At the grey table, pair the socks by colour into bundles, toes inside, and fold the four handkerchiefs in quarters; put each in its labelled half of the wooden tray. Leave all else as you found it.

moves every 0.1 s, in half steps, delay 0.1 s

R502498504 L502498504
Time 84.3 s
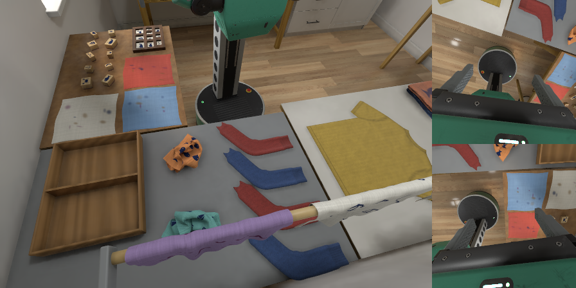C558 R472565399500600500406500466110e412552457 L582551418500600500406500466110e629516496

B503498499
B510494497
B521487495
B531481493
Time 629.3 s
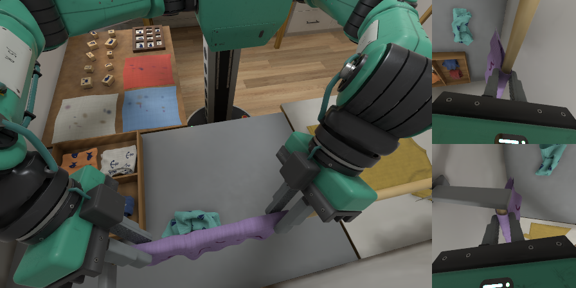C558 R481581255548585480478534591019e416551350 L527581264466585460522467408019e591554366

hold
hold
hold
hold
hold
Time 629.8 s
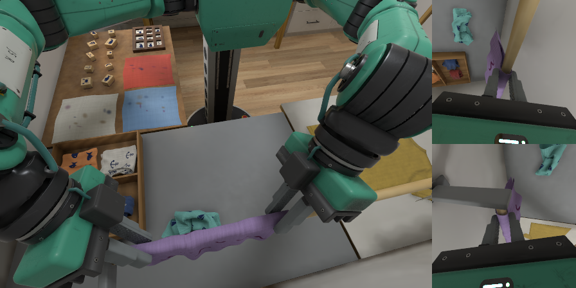C558 R481581255548585480478534591019e416551350 L527581264466585460522467408019e590554366

hold
R501496506 L501496506
R500492507 L502492508
R502490508 L502490508
R502488508 L502490508
R502488508500500500506 L502488508500500500506
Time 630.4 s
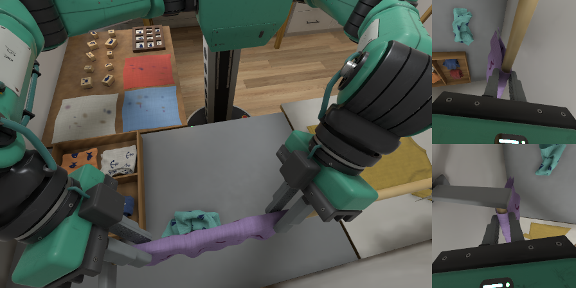C558 R481580255548585480478534591018e416551351 L527580264466585461522467408019e590554366

R500488510 L502488508
R500486510 L502488508
R500486510 L502486508
R502488508500500500506 L503488509
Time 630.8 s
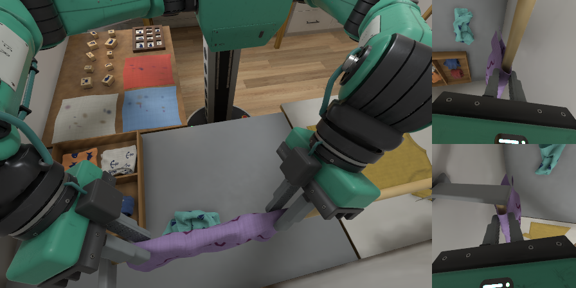C558 R481578256548585480478534591016e415550351 L527578265466586461522467408018e590553366

R501492506500500500506 L502490508499500502506
R502492504500500500506 L501496506500500500506
R502492504500500500506 L501496506500500500506
R501490506500500500506 L503494507500500500506
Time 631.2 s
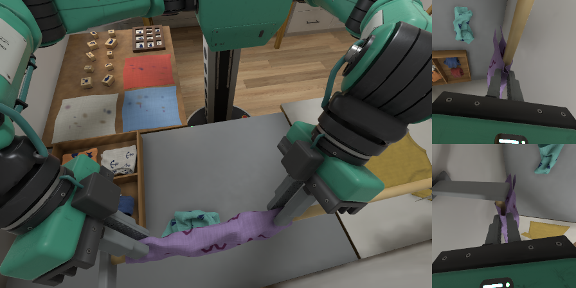C558 R481577256548585480478534591010e415550351 L527577265466585460522466408012e590552366

R501490506 L503492507
R501490506 L503490507500500500506
R501490506 L502490508
R503490507 L502490508
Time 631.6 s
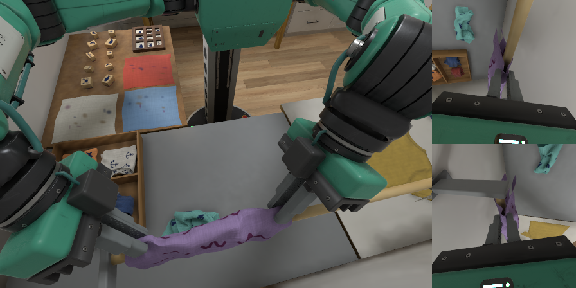C558 R480575257548585480478534591010e415549351 L527575266466585461522467408011e591551366

R503492507 L501492506
R501494506
hold
hold
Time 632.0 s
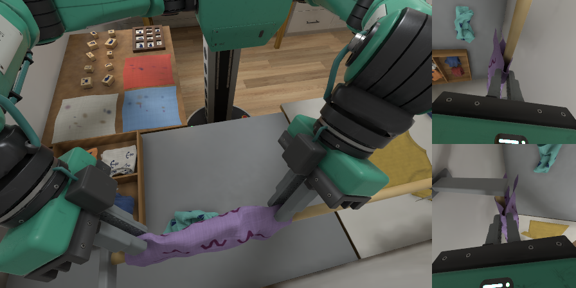C558 R480574257548585480478534591010e415549352 L526574266466585461522467408011e590551366

hold
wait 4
R502498504500500500490 L504496505500500500490
hold
hold
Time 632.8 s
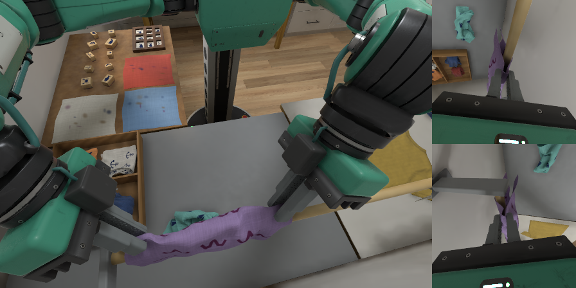C558 R480574257548585480478534591009e415549352 L526574266466585461522467408010e591551366

hold
hold
hold
hold
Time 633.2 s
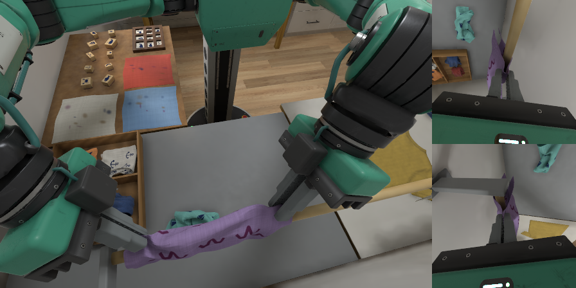C558 R480574257548585480478534592002e415549352 L527574266466585461522467408010e591550366

hold
hold
hold
hold
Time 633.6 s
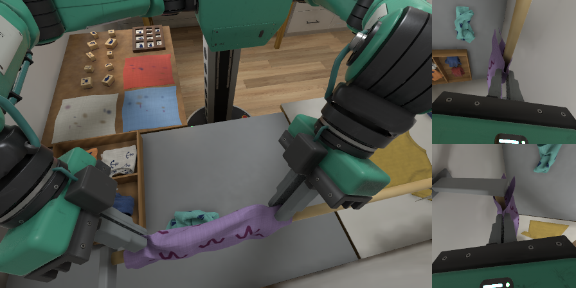C558 R480574257548585480478534592002e415549352 L527574266466585461522467408010e591550366

hold
R505472503 L505474506
R508448506 L508450506
R512438508 L513440509
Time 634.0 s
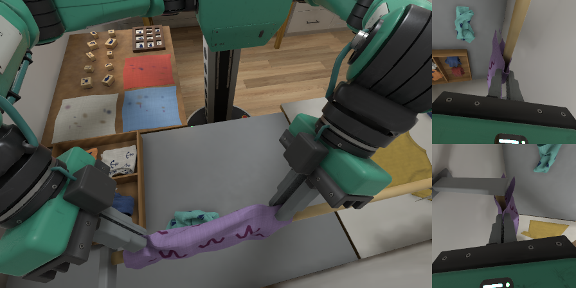C558 R480574257548585480478534592002e416548351 L527574266466586461522467408010e590549367

R515442510 L515442513
R518442512 L520444514
R523446516 L525446517
R527452521e519472501 L527452524
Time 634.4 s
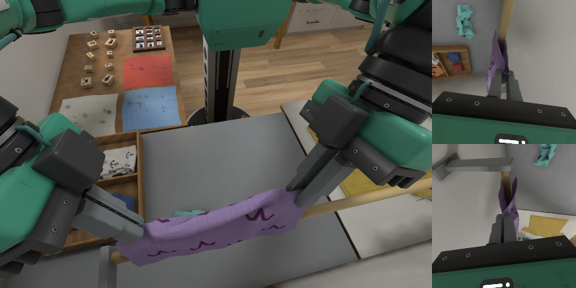C558 R483561258548585480478534591002e420543351 L529561267466585461522467408010e588543368

R527460528 L527458531
R526466540502500501500 L526468540502500501500
R522474549504500501500 L523474552503500502500
R519484554506500502500 L519482557506500502500
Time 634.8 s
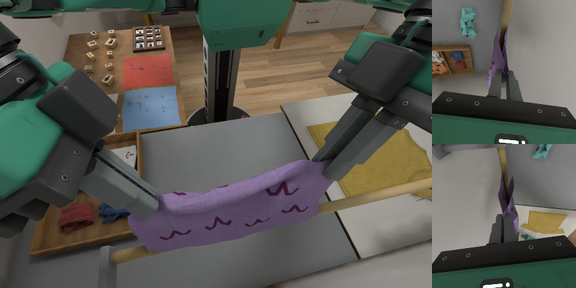C558 R489551264548586480478533592002e420537353 L535551274466585461522467408010e597539370

R516494557506500502500 L518492559506500502500
R516504557509498501500 L515504556509500501500
R515514556512498501500 L515514556511500502500
R513522552512500501500 L513522555512500504500
